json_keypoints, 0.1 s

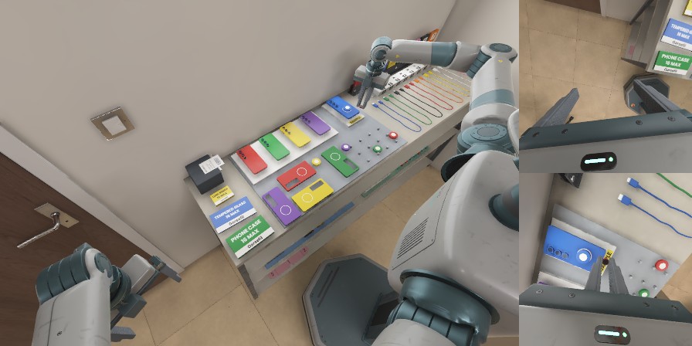R 455 -607 94, 0 0 -100, -100 5 0, 15. L 541 480 253, 0 0 -100, 0 -100 0, 128. Base. Camera 270 375 866, 38 -43 -82, -81 -59 -6
{"right": {"points": [454.2, -607.7, 214.5, 472.0, -608.4, 94.5, 437.4, -606.5, 94.4]}, "left": {"points": [541.3, 480.4, 373.1, 541.1, 406.4, 253.1, 541.0, 554.4, 253.1]}, "base": [0.0, 0.0, 0.000]}

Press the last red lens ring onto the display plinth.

{"right": {"points": [488.2, -549.7, 240.3, 501.7, -548.2, 120.3, 475.3, -550.6, 120.2]}, "left": {"points": [541.7, 480.5, 372.9, 541.5, 406.4, 253.0, 541.4, 554.4, 252.9]}}
